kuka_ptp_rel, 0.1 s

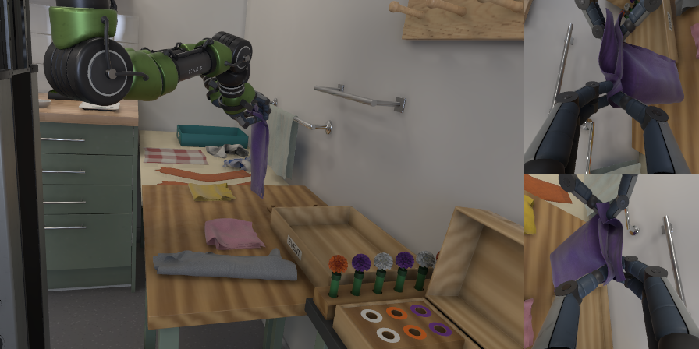R joints -41 -3 107 13 -78 14, 466 150 295, 68 59 -43, 53 0 85, 0, tips 0 -5 142, 12 7 145, -12 6 145. L joints 32 -12 114 33 -100 -55, 466 244 295, 72 -60 -35, -44 -1 -90, 0, tips 0 5 143, 12 -6 145, -12 -7 145. Torso joints 818. Camera 199 -919 455, 25 93 -28, 97 -23 10

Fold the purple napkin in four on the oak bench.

R: PTP_REL {A1 0.09, A2 0.46, A3 -0.86, A4 0.15, A5 0.12, A6 -0.07}
L: PTP_REL {A1 -0.09, A2 0.52, A3 -0.86, A4 -0.31, A5 0.10, A6 -0.06}
L: GRIP(0.3)
